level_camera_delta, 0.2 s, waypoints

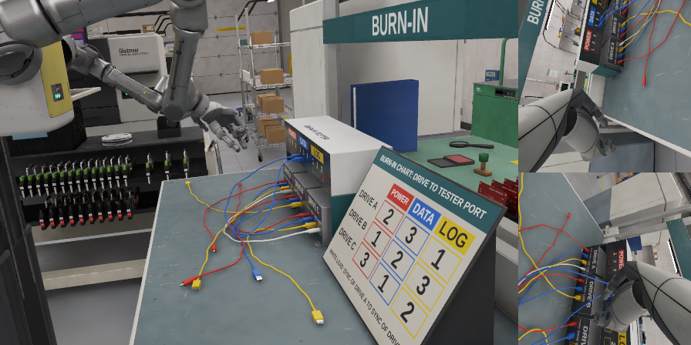R -77 281 1263, 54 78 -30, 46 2 89, 12, tips 15 30 134, 17 71 135, 7 47 80, -11 44 72. L -220 317 1781, 27 82 50, -88 0 47, 15, tips 15 -29 134, 17 -72 135, 7 -47 80, -11 -43 71. Base. Camera 523, -2 28 96, 100 7 0

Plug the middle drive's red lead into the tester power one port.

R489510467499520498499t500500500i500500500m500500500r500500500 L500500500500500500501t500500500i500499500m500500500r500500499 B500500500
